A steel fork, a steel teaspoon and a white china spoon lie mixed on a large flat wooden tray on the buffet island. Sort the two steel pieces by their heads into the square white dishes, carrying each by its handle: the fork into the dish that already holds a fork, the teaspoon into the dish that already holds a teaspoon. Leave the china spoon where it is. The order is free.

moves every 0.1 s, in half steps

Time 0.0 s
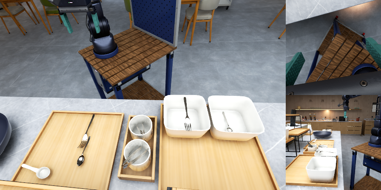C549 R435573404498600499401499511110e411485524

R500500500500500500492
R498510494496500500500
R493526482490500500475
R489552464478498501500
R482578447468498503470
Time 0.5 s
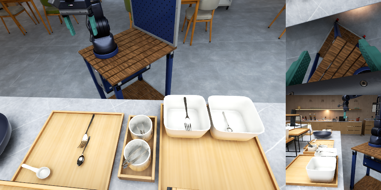C549 R434576402498600495401499511085e411485524

R476602433460498503500
R471618421456498503487
R469628417456498503500
R469632415458498503490
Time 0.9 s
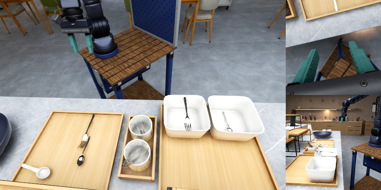C549 R431592391497597475401500511054e412485519

R471632415460498503500
R471632415466498503496
R471634415472498503500
R473636417478498503500
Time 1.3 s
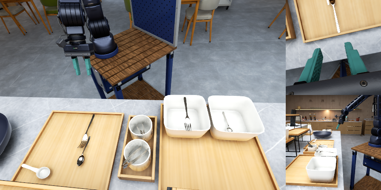C549 R426612378496590457400500510040e416487505

R475636417
R477638419490500500500
R477638419
R479638419
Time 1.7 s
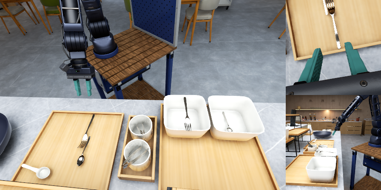C549 R423633366495587452400500509040e421493482

R483632421
R485622424
R488604436
R492580450
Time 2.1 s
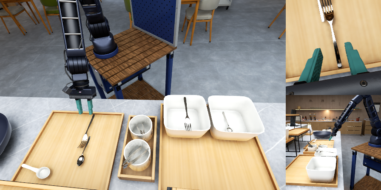C549 R420652354495587451400500509040e424502461

R495554468
R497528482
R498512492
hold
